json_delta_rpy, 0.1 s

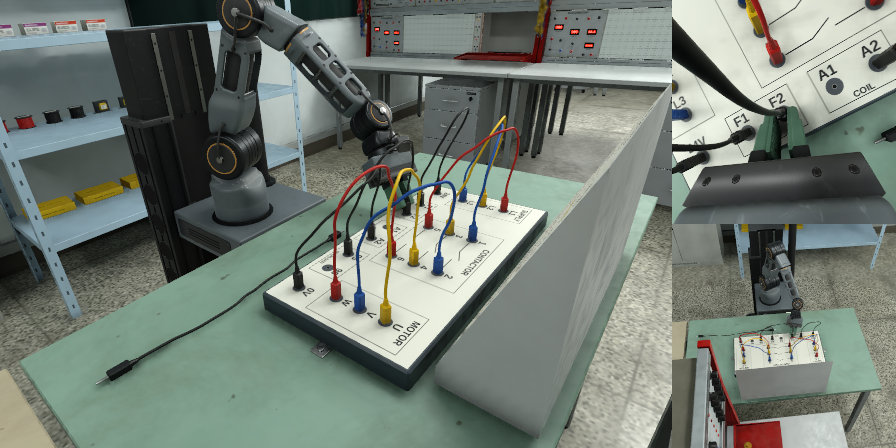R 479 105 57, 57 -21 -79, -34 -94 0, 12. Base. Camera 906 -589 431, -59 66 -46, 76 64 -5

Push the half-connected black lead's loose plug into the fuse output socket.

{"arm": {"grip": 0.23}}
